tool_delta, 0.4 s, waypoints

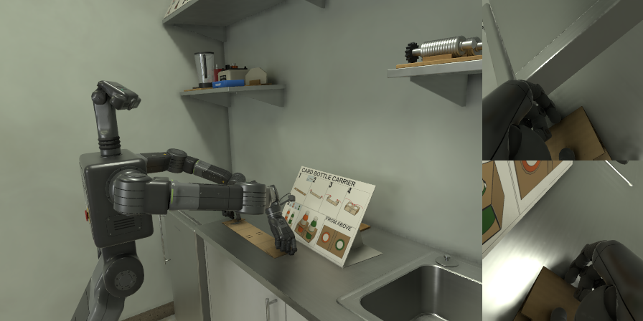R 130 595 1183, -9 99 15, 48 17 -86, 18, tips 17 26 106, 17 73 108, 6 44 74, -10 40 66, -22 39 60. L -64 594 1527, 8 99 -14, 48 -17 -86, 18, tips 17 -24 106, 16 -72 109, 6 -43 74, -10 -40 66, -21 -39 60. Base. Camera 1507, -1 19 98, 100 6 0

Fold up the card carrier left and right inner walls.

R500488479483500500489t501508498i502489496m500500497r500500497l501500497 L500512479518500501499t500500500i501504498m501499501r500500500l500500500 B500500500
